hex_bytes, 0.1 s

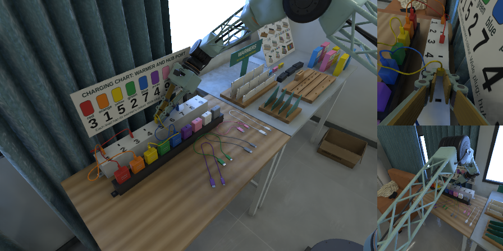R -144 628 779, -57 68 -46, -66 -4 75, 16. Camera 744, -1 66 75, 100 2 0

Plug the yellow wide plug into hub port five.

8128037EC800800800FFF
